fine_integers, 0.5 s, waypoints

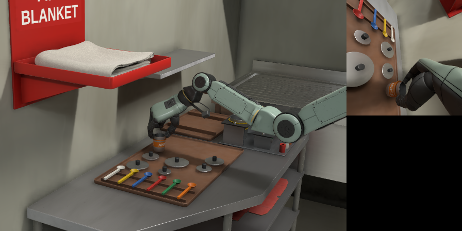R 524 671 77, 45 15 -88, -30 95 1, 22, tips 20 27 148, 20 84 149, 8 53 84, -14 49 75. Base. Camera -1286 713 716, 95 -5 -30, -3 -100 5
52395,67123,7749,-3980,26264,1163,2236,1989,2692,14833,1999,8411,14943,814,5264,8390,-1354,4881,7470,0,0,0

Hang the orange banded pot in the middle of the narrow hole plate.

52395,67123,10249,-3859,26279,1129,791,2078,3831,14650,2111,7404,14746,818,5270,7701,-1357,5064,6885,-18,-1,-4
